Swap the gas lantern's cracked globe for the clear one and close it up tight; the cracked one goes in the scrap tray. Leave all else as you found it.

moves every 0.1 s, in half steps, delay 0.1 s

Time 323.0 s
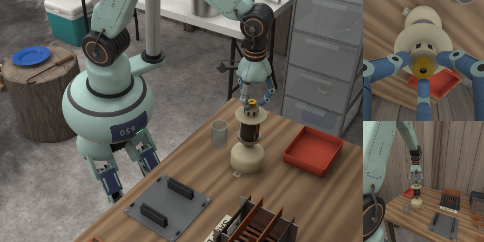C539 R543684499500600500568500573037t500473647i523514647m477514647e471580528

R498500499500602500500
R500500500500600500500
R502500501500602500500
R500500500502602501500
R500500500502602501500
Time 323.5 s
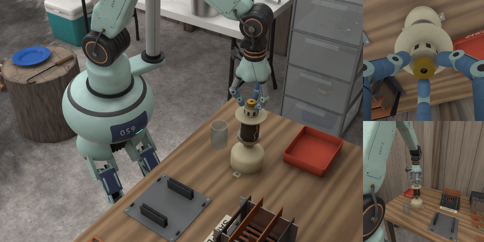C539 R542684499501600500599499486037t500473647i523514647m477514647e470580528

R500500500499602502500
R500500500499602502500
R500500500500602500500
R500500500500604500500
R500500500502602501500
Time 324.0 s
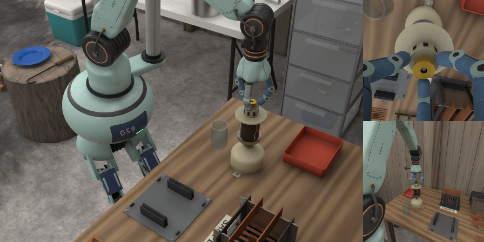C539 R542684499500600500553500415037t500473647i523514647m477514647e471580528

R500500500502602501500
R500500500500602500500
R500500500500600500500
R500500500500596500500
R500502500500574500500
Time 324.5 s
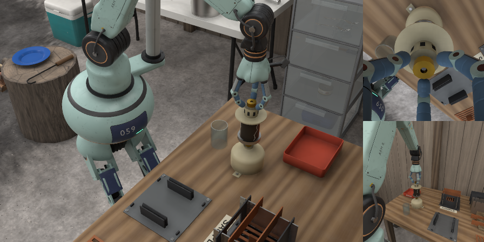C539 R542684499500600501452501412037t500473647i523514647m477514647e471580528

R500504500500550500500
R500504500500524500500
R500502500500508500500
hold
hold
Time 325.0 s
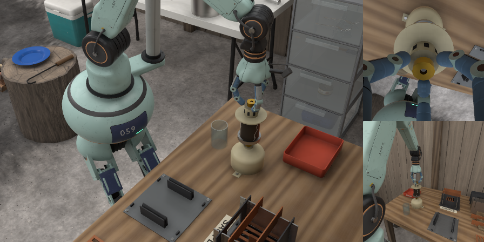C539 R542685499501600501426501432037t500473647i523514647m477514647e471580528

R500500500500498500500t500507500i495496500m505497500
Rt500504499i496497499m503498499
R500500500500498500500t500512495i485491493m514491493
R500500500500496500500t500505500i495498500m504497500
Rt500500501i501501500m497501501
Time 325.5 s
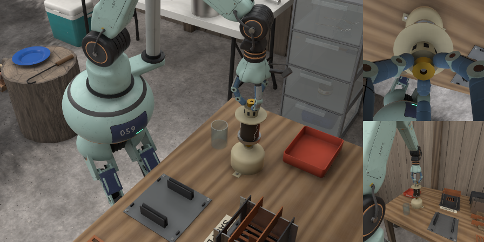C539 R542685499501600501428501431023t500480645i517510645m483510645e471580528

R499498502500496500500t500507497i491494496m510494496
R500500500500482500500t500517490i478487485m523487485
R500500500500464500500t500518490i476486485
R500500500500436500500t500515492i480487487m520489488
R499498502498410499500i482486488
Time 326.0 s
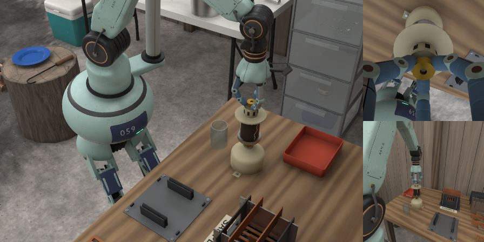C539 R543685499501600501443501418020t500482645i514511645m483508645e471580528

R499498502498400499500t500518491i480483486m524489486
R499498502500398500500t500516491i481484486m522490487
R499498502500398500500t500519490i478482484m524488485
R499500502500398500500t500521488i475481481m527486482
R499500502500398500500t500522487i474480479m528485480
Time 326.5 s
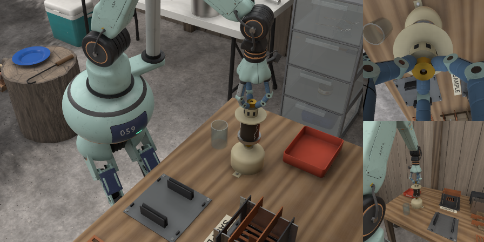C539 R543685499500600500534500406020t500482645i515511645m484509645e471580528

R499498502500400500500
R499498502500400500500
R499500502501398498500
R498498501501396498500
R498498501500400500500i475479479
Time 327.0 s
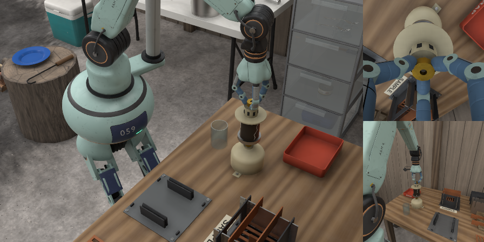C539 R543685499501600501596499473020t500482645i514511645m484509645e471580528

R499500502500398500500
R499500502498398499500
R498498501498400499500
R498500499500400500500
R498500499500398500500
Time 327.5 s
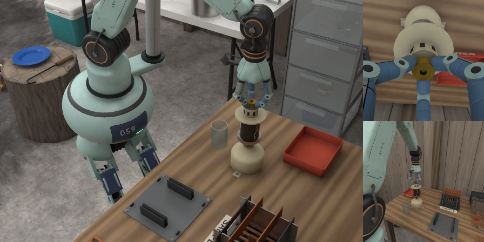C539 R543685499500600500577500564020t500482645i514510645m484509645e471580528

R498498501500398500500i475478479
R499500502500398500500
R500500500500400500500
R498500499501398498500
R498500499501400498500i475479479m527486481
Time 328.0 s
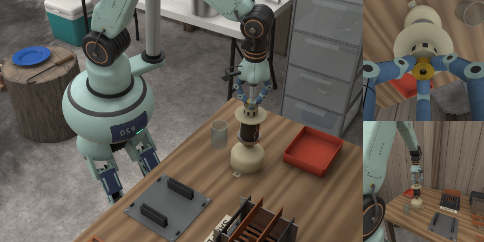C539 R543685499500600501492499600020t500482645i515509645m485509644e471580528

R498500499498398499500
R500500500498402499500
R500496500500426500500
R498494499500452500500
R500494500500476500500
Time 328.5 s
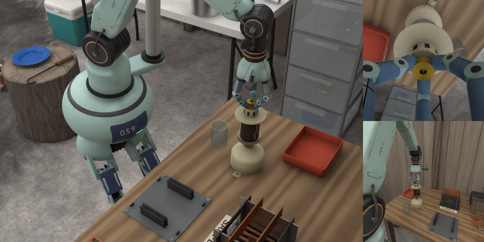C539 R542685499500600500424500565020t500482645i515509645m485509644e471580528

hold
hold
Rt500518490i479485485m520488487
R498496499501504498500t500506497i493494496m507496496
R498496499501518498500t500499500i501500500m499500500
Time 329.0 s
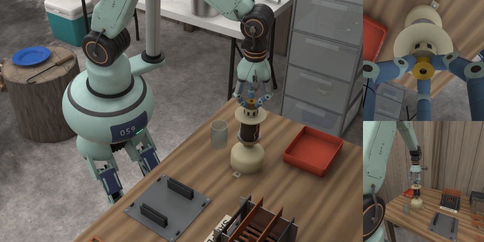C539 R542685499500600500418500557021t500481645i516509645m485509645e471580528

R500496500500536500500t500497500i502501500m498502500
R500496500499564502500t500497500i502502500m498502500
R500498500501590502500
R500500500502600501500m499500500
R500502500500602500500t500501500
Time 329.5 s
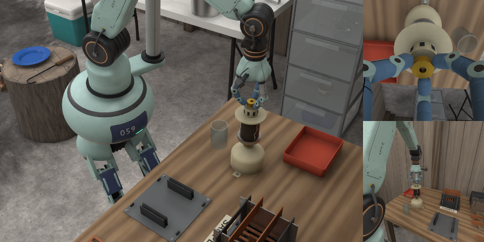C539 R542684499500600501470499595028t500477645i519511645m482512645e470580528

R500500500500600500500t500499500i502501500m499500500
R500500500500602500500t500498501i503501501m498501501
R498500499501602502500m498501501
R500500500501602502500t500498501i502501501m497501501
R500500500500600500500m497501501
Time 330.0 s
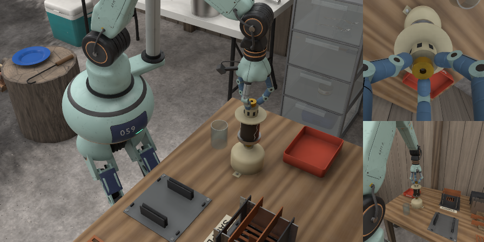C539 R542684499500600501561500580032t500475646i521512646m480512646e471580528

R500500500500602500500t500498500i502501500
R500500500500602500500
R500502500502602501500t500499500i501501500
R500500500502602501500
R500500500500602500500
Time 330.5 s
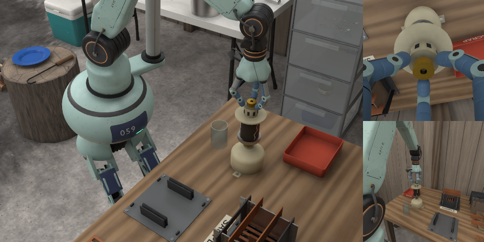C539 R542684499500600501600500495036t500474646i523513646m478513646e470580528

R500500500500602500500
R500500500502602501500
R500500500502602501500
R500500500499602502500
R500500500499602502500
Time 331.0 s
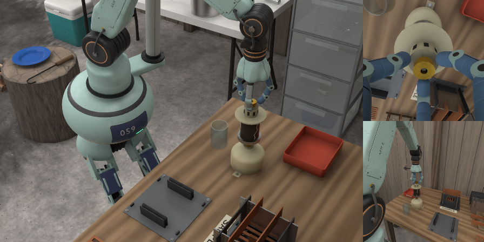C539 R542684499500600500552500415036t500474646i523513646m478513646e470580528

R500500500500600500500
R500500500500600500500
R500500500500600500500
R500500500500602500500
R500500500500598500500
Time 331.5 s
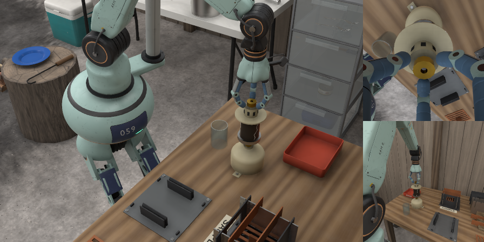C539 R542684499500600500460500408036t500474646i523513646m478513646e471580528

R500502500502576501500
R500504500500550500500
R500504500500524500500
hold
hold
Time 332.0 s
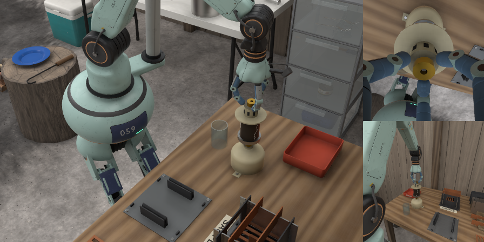C539 R542685499500600501427501432036t500474646i523513646m478513646e471580528

hold
Rt500510500i491495500m508495500
R500498500500498500500t500503500i496498499m504497499
Rt500503500i497499500m503498500
R500500500500498500500t500505500i501500500
R500500500500496500500t500504500
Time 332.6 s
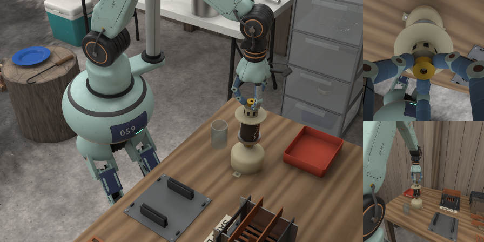C539 R542685499500600501428501431026t500479646i519511646m482510646e471580528

R500500500500494500500t500505500
R500500500500482500500t500504497i494496497m507496497
R500500500500464500500t500509495i486492493m514492493
R498500499498436499500t500514493i481489490m519489490
R500500500498412499500t500509496i488493495m512494494
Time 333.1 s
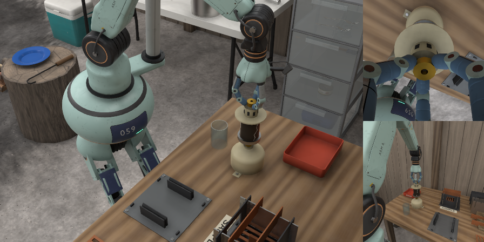C539 R542685499500600500451500413021t500482646i517509645m483508646e471580528

R500500500500400500500t500509496i488493495m513495494
R500500500500398500500t500510495i486492493m515494493
R500500500501400498500t500512494i484490491m517493491
R500500500501398498500t500513494m518492491
R502500501500398500500t500512494
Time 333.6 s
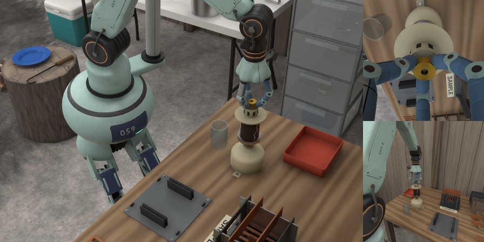C539 R542685499501600500543500409021t500483645i517510646m484508646e470580528

R502500501500400500500
R502500501500400500500
R502500501498398499500
R501500502498398499500
R501500502500396500500
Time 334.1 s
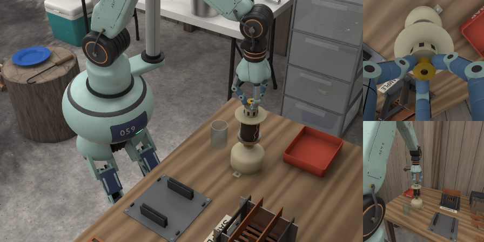C539 R542685499500600500598500482021t500483645i517510645m483508646e471580528

R501500502500396500500
R501500502500400500500i485489491m518493490
R501500502500400500500
R499500502500398500500
R499500504500398500500
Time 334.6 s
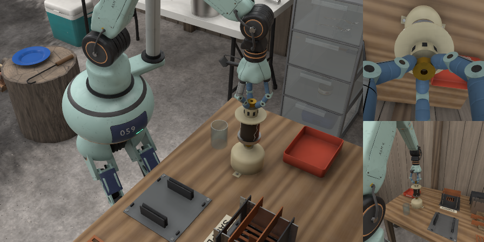C539 R543685499500600500577500564021t500482646i517509645m484508645e471580528

R499500504500398500500
R499500504500398500500
R498500501500398500500
R498500501500398500500
R498500501500398500500
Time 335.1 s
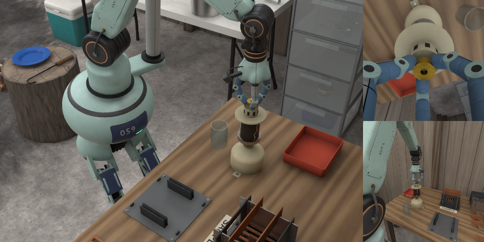C539 R543685499500600500482500598021t500482646i517509645m484508645e471580528

R498500501500398500500
R498500501500404500500
R498498501500424500500
R498496501500452500500
R498494499501476498500
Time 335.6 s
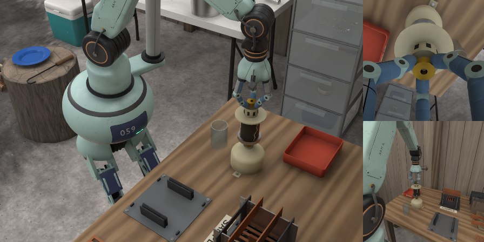C539 R543684499500600500419500559021t500482646i517508645m484508645e471580528

hold
hold
Rt500510496i488492494m513495494
R498496499500504500500t500503499i496497498m505498498
R498496499500518500500t500499500i501501500m499500500
R498496499499536502500t500497500i503502500m497501500
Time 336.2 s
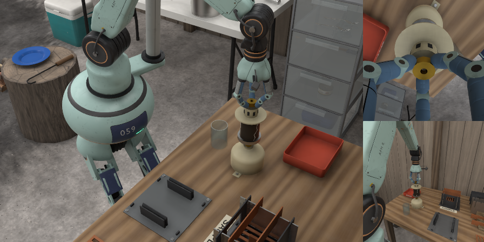C539 R543684499501600501418500557022t500481646i518508646m483508646e470580528

R498498499499564502500t500496500i504503500m496502500
R499500502500590500500i503502500
R499500502500600500500
R500500500502600501500t500498500i501501500m498502500
R500500500502602501500t500498500i501502500m498502500
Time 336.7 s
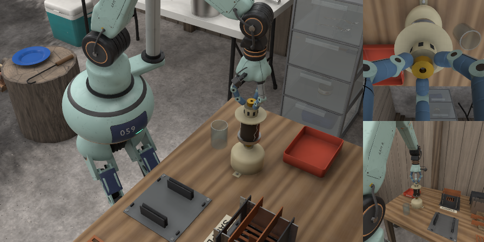C539 R542684499500600500479500598031t500477646i522511646m479510646e470580528

R500502500500602500500t500498500m498502500
R500500500500602500500t500498500
R500500500502600501500i501501500m499501500
R500500500501602502500
R500500500501602502500i500500501
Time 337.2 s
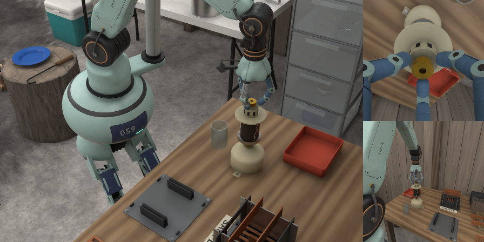C539 R542684499501600501568499573036t500474646i523513646m477512646e470580528

R500500500500602500500
R500500500500602500500
R500500500500600500500
R500500500500602500500
R500500500502602501500
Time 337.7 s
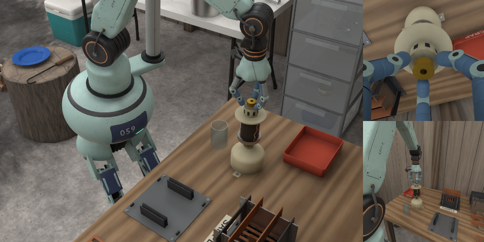C539 R542684499500600500599500486037t500474646i523513647m477513646e470580528

R500500500502602501500
R500500500500600500500
R500500500500602500500
R500500500502602501500
R500500500502600501500
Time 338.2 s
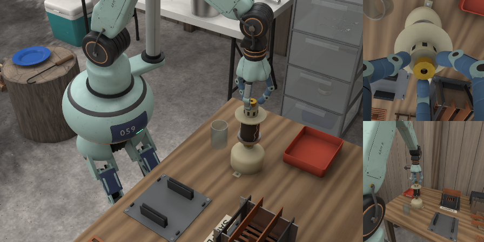C539 R542684499501600500544500410037t500474646i523513647m477513646e470580528

R500500500499600502500
R500500500499602502500
R500500500500600500500
R500500500500598500500
R500502500500576500500
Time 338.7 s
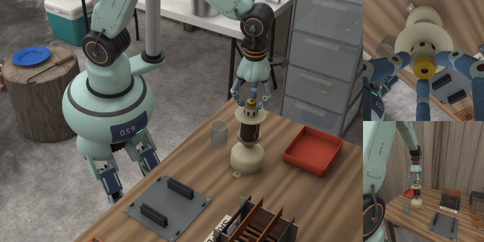C539 R542684499500600500452500412037t500474646i523513647m477513646e470580528

R500504500500548500500
R500502500500524500500
hold
hold
Rt500505501i495497500m505498501
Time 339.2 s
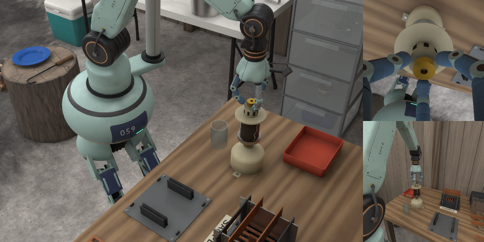C539 R542684499500600500427500432037t500474646i523513647m477513646e471580528

R500500500500498500500t500510501m509495501
Rt500505500i495497500
R500500500500498500500t500506500i495497500
R500500500500496500500t500505498i496498498m504498498
R500500500500494500500t500511495i489494494m511494493
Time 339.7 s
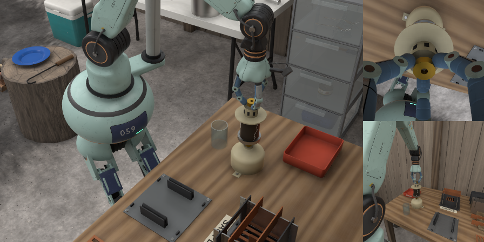C539 R542684499500600500428500431024t500480648i518510647m483509648e471580528

R500500500500482500500t500515492i483490490m517491489
R501500498500464500500t500512494i487492492m514493492
R501498498500436500500t500511495i487491493
R501498498500412500500i487490493m515494493
R500498500501402498500t500513494i486489492m517493491
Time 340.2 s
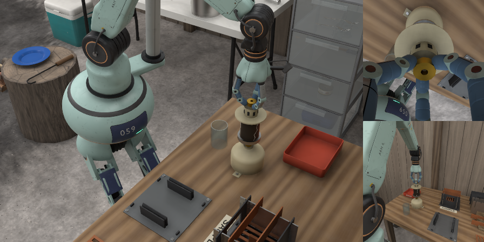C539 R542685499500600501459500409021t500482646i516511646m484508646e471580528

R500498500501400498500t500515493i484488490m519492489
R501498498498400499500i483487490m520491489
R502498501498398499500m520492489
R502498501500398500500
R502498501500398500500
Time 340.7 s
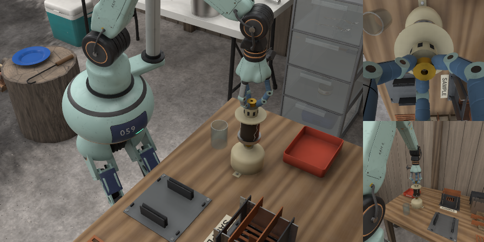C539 R542685499500600500542500409020t500482646i516510646m484508646e471580528

R502498501501398498500
R502498501501400498500
R502498501500398500500
R501498502498396499500
R501498502499398498500
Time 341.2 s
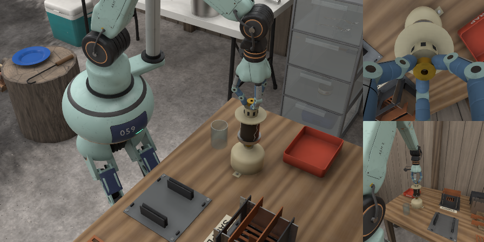C539 R542684499500600500600500492020t500482646i516510646m484508646e471580528

R501498502501398498500
R501498502500398500500i484486490m520493490
R501500502500400500500
R501500504500398500500
R499498504500398500500
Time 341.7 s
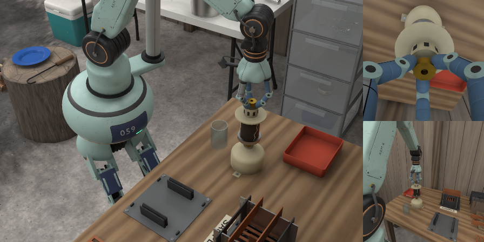C539 R543684499500600500571499571020t500482646i517510646m484508646e471580528

R499500504500398500500
R499500504500396500500
R499498504501398498500
R497500503501398498500
R498500501498400499500
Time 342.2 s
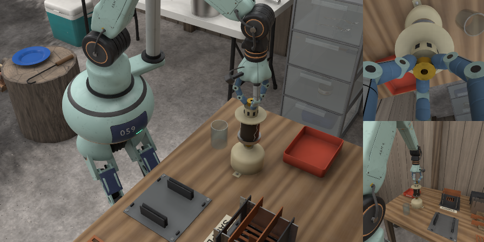C539 R543684499500600501481499598020t500482647i517509646m485508646e471580528

R498498501498404499500
R498496501500424500500
R498494501500450500500
R498494501500476500500i483487489m520494489
hold
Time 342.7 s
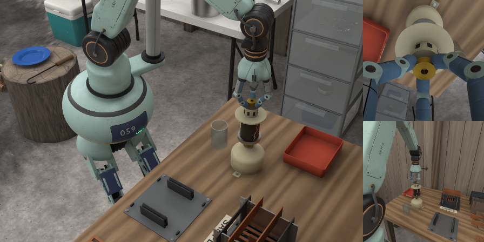C539 R543684499501600500418500557020t500482647i517509646m485508646e470580528

hold
Rt500512495i486490492m515495493
R498496499500506500500t500504499i495496498m505498498
R498496499500520500500t500499500i501501500m499500500
R498496499502538501500t500497500i503502500m497501500
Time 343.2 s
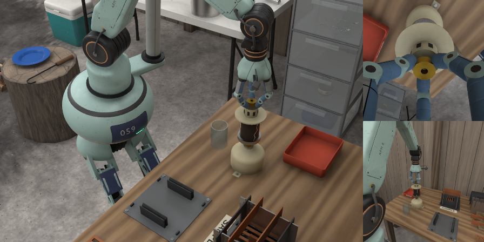C539 R543684499501600500419500558022t500481647i518509647m484509647e470580528

R498496499502564501500t500496499i504503499m496502499
R498498499499588502500t500493499i506504500m493504500
R500500500499600502500i503502500
R500502500500602500500t500497500m496502500
R500502500500600500500m499501500
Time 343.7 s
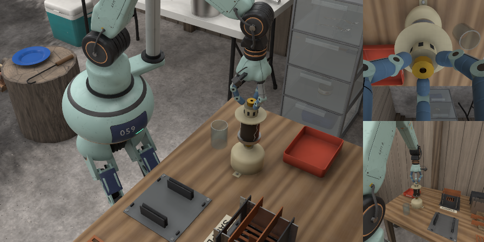C539 R542683499500600500470500595036t500474646i523513646m478512647e470580528

R500500500502602501500
R500500500502602501500
R500500500500602500500
R500500500499602502500
R500500500502602501500
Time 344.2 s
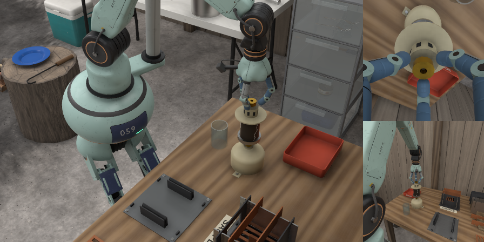C539 R543684499501600500561499579037t500473647i523513646m477513647e470580528

R500500500502602501500
R500500500500602500500
R500500500500602500500
R500500500502602501500
R500500500501602502500
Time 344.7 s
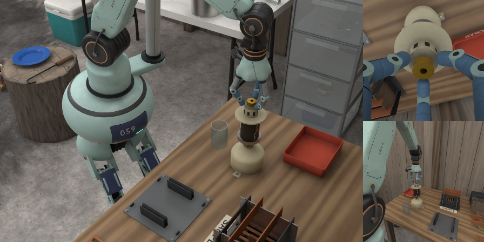C539 R542684499501600500599499485037t500473647i523513646m477513647e470580528

R500500500499600502500
R500500500500600500500
R500500500500602500500
R500500500500602500500
R500500500500602500500
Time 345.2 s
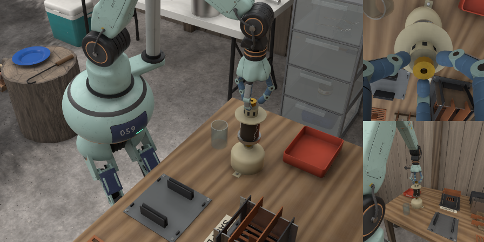C539 R542684499500600500553500415037t500473647i523513646m477513647e470580528

R500500500500602500500
R500500500502602501500
R500500500502602501500
R500500500500598500500
R500502500500574500500
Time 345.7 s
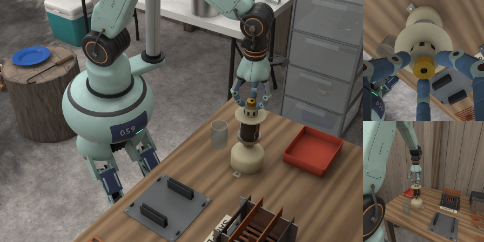C539 R542684499500600501452501412037t500473647i523513646m477513647e470580528

R500504500500548500500
R500504500500524500500
hold
hold
R500498500t500506500i495498500m505497500
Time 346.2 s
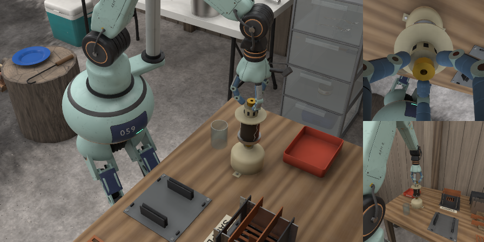C539 R543684499501600501427501432037t500473647i523513646m477513647e471580528

R500498500500498500500t500502500i498500500m502499500
Rt500506498i492496497m508495497
R500500500500498500500t500505500i496498500m505498500
Rt500504500
R500500500500494500500t500500501i503501501m498502501
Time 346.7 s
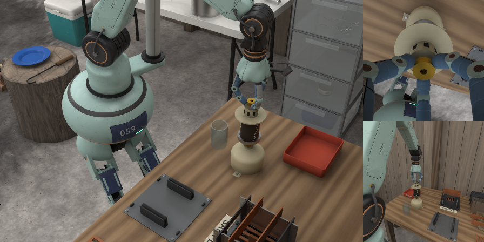C539 R543684499501600501428501431025t500480646i518511646m483510646e470580528

R500500500500480500500t500503498i494497497m506496497
R500502500500464500500t500509496i487492493m513492493
R500500500500438500500t500511494i485491492m515491491
R500500500498412499500t500508496i490494495m511495494
R500500500498400499500t500509496i490494495m512495494
